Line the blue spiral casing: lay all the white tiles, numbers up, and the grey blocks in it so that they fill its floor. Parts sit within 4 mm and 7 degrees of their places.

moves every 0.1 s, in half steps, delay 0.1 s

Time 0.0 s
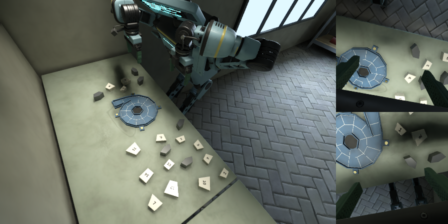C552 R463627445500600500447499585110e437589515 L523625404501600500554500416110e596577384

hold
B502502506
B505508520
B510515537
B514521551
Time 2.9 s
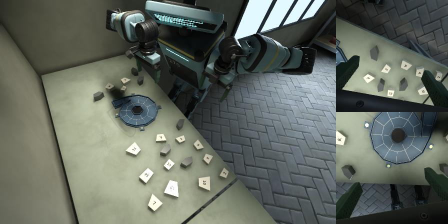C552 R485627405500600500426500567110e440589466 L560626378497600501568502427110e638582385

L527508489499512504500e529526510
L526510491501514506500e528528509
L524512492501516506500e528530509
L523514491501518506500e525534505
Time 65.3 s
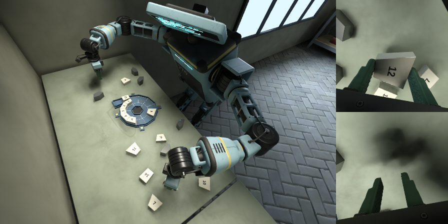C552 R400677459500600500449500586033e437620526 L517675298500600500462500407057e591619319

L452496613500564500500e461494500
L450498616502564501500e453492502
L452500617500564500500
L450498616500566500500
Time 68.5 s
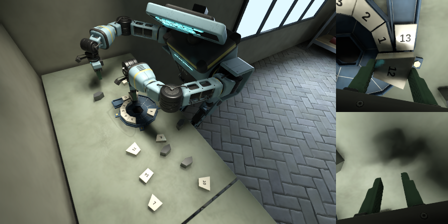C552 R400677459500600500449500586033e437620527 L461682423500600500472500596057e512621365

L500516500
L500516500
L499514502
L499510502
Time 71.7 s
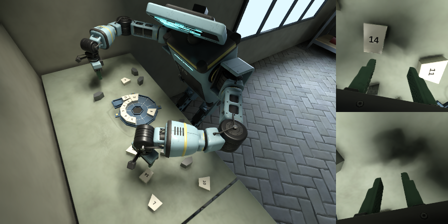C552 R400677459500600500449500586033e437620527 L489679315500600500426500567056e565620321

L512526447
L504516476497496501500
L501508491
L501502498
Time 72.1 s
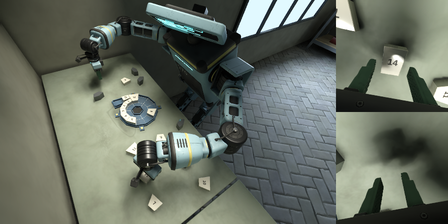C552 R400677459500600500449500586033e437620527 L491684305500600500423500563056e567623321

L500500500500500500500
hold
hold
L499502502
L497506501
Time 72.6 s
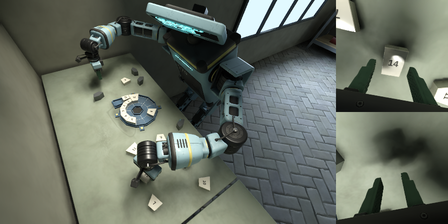C552 R400677459500600500449500586033e437620527 L491684304500600500423500563056e567624321

L497512498e494498501
L497518498
L498518499
L500520500
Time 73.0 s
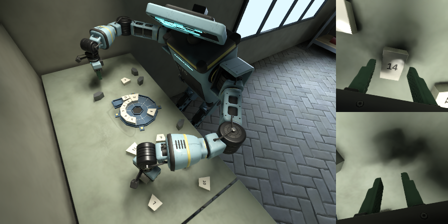C552 R400677459500600500449500586033e437620526 L491688304500600500423500563056e566624321

L500514500
L500508500
hold
hold
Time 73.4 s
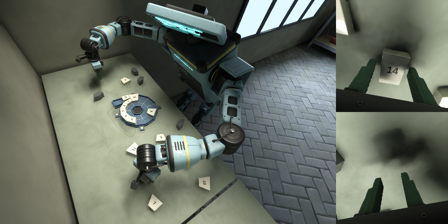C552 R400677459500600500449500586033e437620527 L491690304500600500423500563056e566625321

L500500500500500500460
L500500500500500500460
L500500500500500500460
L500500500500500500460
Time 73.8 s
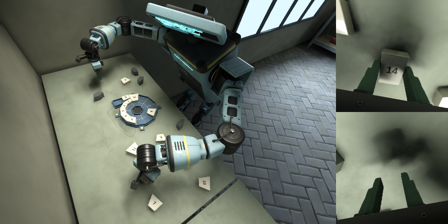C552 R400677459500600500449500586033e437620527 L491690304500600500423500563041e566625321

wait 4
L500492500
L500478500
L498456503
L495438511
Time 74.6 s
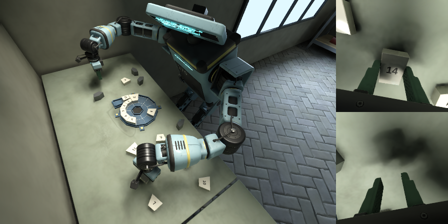C552 R400677459500600500449500586033e437620527 L490685304500600500423500563040e566624321

L485434533500502500500
L475446558500506500500e484472506
L460466587500508500500e466480511
L451486607501510498500e453490516
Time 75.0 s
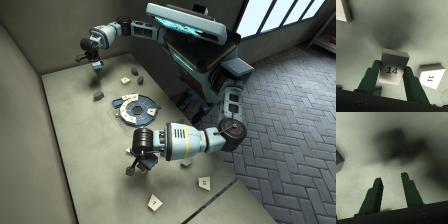C552 R400677459500600500449500586033e437620527 L486674313499600499424500565040e564619322

L446498618501510498500e441492523
L442500620500510500500e435494528
L442498620500512500500e434498533
L446502623501512498500e430500539
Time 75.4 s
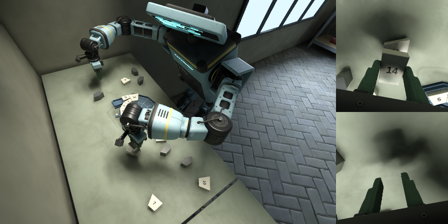C552 R400677459500600500449500586033e437620526 L472674343500600500431500572040e548617328

L444496621502510501500e424496548
L442498620500510500500e423498556
L444500621500510500500e419500566
L444500621500510500500e424502572
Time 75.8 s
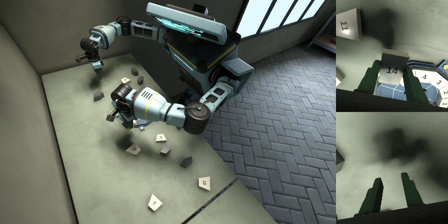C552 R400677459500600500449500586033e437620526 L461674366501600500436501577040e535617337

L443498619502512501500e430498578
L445500620502512501500e430500588
L445502620500510500500e435504599
L446508618500510500500e438510608
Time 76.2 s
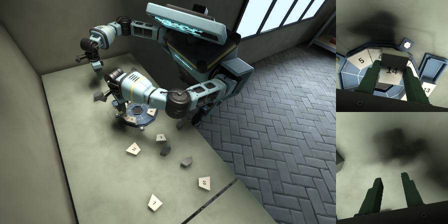C552 R400677459500600500449500586033e437620527 L448674393501600500443500582040e518617355

L452516603499510502500e454512599
L460524579501508503500e467514584
L475520548
L487510523
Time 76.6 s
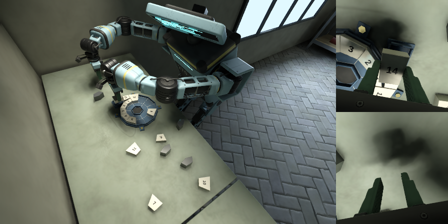C552 R400677459500600500449500586033e437620527 L438678414500600500448500585040e506620379

L495506507500500500500
hold
hold
hold
L499502497500502500500
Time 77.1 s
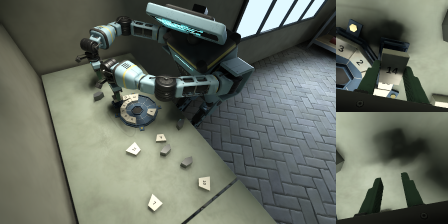C552 R400677459500600500449500586033e437620527 L437679415500600500448500585040e506621381

L499506497500504500500
L499512497
L500514500
L500516500
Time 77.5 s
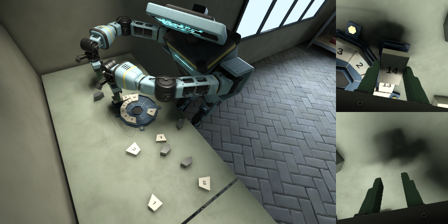C552 R400677459500600500449500586033e437620527 L437681415500600500450500586040e506622380

L502516501
L502518501
L500518500
L500514500
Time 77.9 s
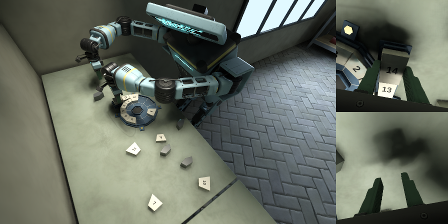C552 R400677459500600500449500586033e437620527 L437685415500600500450500586040e506624380

L500510500
hold
L500502500500500500510
L500500500500500500507
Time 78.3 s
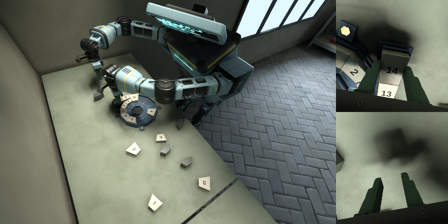C552 R400677459500600500449500586033e437620527 L437687415500600500450500586044e506626381

hold
hold
hold
L500492500
L500480500
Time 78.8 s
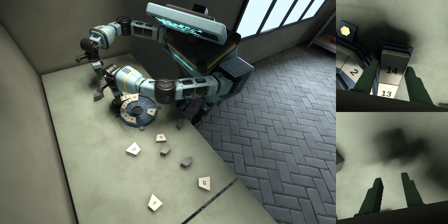C552 R400677459500600500449500586033e437620527 L437687415500600500450500586047e506626381

L503462499
L503452499
L500462500
L499482502
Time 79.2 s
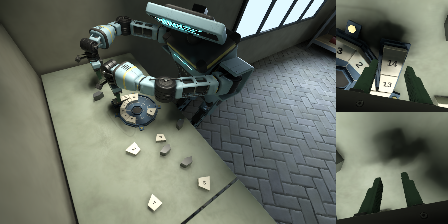C552 R400677459500600500449500586033e437620527 L437679415500600500449500586047e506622380

L499494502
L500498500
hold
hold
B501502505
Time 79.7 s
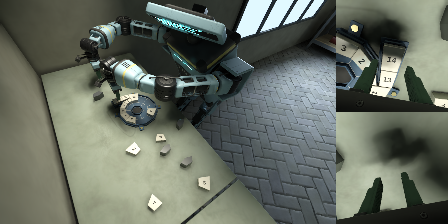C552 R400677459500600500449500586033e437620527 L437677415500600500450500586047e506621380

B504507519
B507514535
B508518543
B507517539
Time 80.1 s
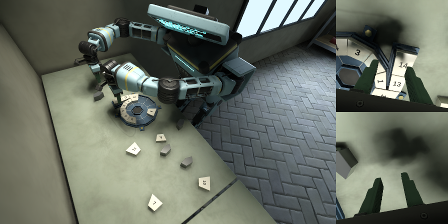C552 R400677447500600500444500583033e434620516 L440677405500600500445500583047e511621374

B505510524
hold
hold
hold
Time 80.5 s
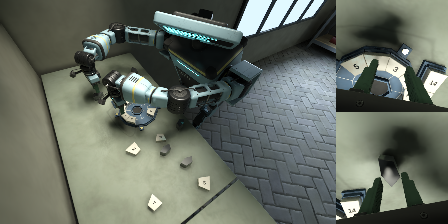C552 R403677428500600500438500578033e431620500 L446677389500600501438500579047e519621364

hold
hold
hold
hold
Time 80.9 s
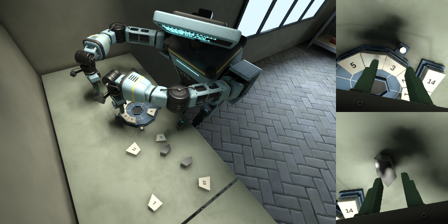C552 R403677429500600500438500579033e431620501 L446677390500600500439500579047e519621365

L503500495
L508500484500498500524
L517500461500494500500
L529500435500490500500
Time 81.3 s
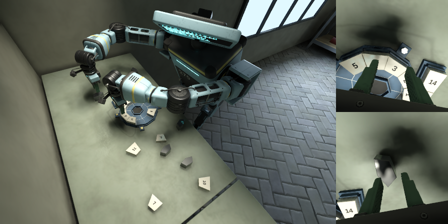C552 R403677429500600500438500579033e431620501 L447677388500600500438500578061e521621360

L541500412500488500500
L548500397500486500500e555494416
L552500392500484500500e560492420
L551500390500484500500e558498428
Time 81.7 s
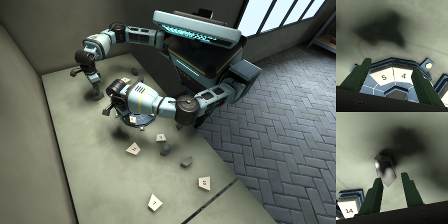C552 R403677429500600500438500579033e431620501 L457677367500600500430500572071e533620342

L550504391500486500500e560502437
L549510396500486500500e560506444
L543524408500488500500e552512456
L533532426500490500500
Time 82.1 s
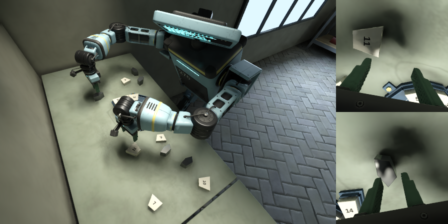C552 R403677429500600500438500579033e431620501 L467678347500600500423500564071e543621332

L522526454501492498500
L510516478
L503506492
L501502498
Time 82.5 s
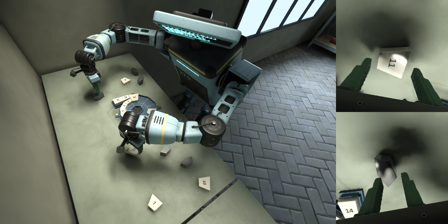C552 R403677429500600500438500579033e431620501 L472684335500600501420500560071e549624328

hold
hold
L499502502
L499506502
L499514502
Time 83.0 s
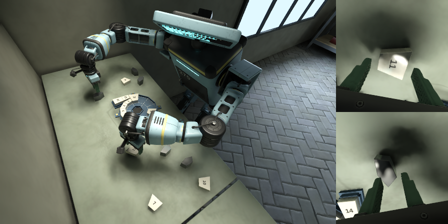C552 R403677429500600500438500579033e431620501 L472684335500600501420500560071e549624328

L497520501
L497522501
L500520500
L500514500
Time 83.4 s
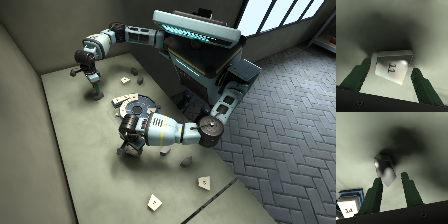C552 R403677429500600500438500579033e431620501 L472689335500600501420500560071e549627328

L500508500
hold
hold
L500500500500500500460
L500500500500500500460
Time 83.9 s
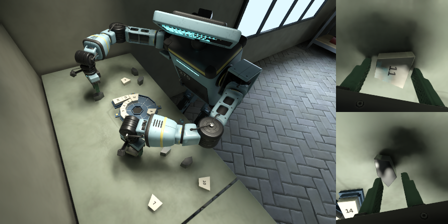C552 R403677429500600500438500579033e431620501 L472690335500600501420500560071e549627328

L500500500500500500460
L500500500500500500460
L500500500500500500490
L500500500500500500490
L500500500498500499490
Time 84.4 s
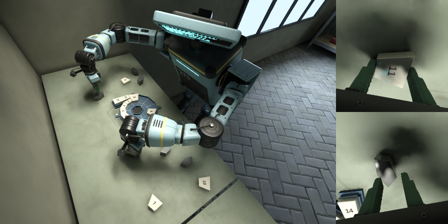C552 R403677429500600500438500579033e431620501 L472690335500600501420500560054e549627328

hold
hold
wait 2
L500492500
L501478503
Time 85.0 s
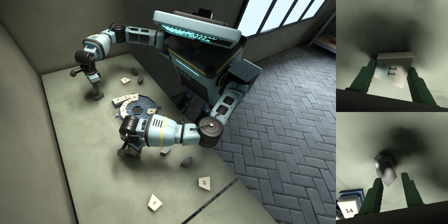C552 R403677429500600500438500579033e431620501 L472690335501600500420500560054e548627328

L502454516499506502500
L502438533499512502500e497464501
L501434566500526500500e490458508
L503444599500538500500
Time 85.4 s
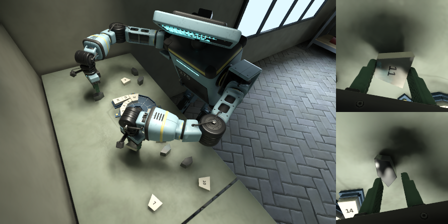C552 R403677429500600500438500579033e431620501 L472680341500600499424500565054e549623328

L503468620500546500500
L503486630500550500500
L503498635500552500500
L503500635500552500500e454498543
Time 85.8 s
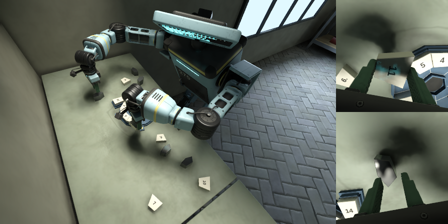C552 R403677429500600500438500579033e431620501 L472674371500600499457500590054e540619335

L503500635501552498500e450492553
L504500633500552500500e447496560
L504504633500550500500e447502568
L504510629500550500500e448506573
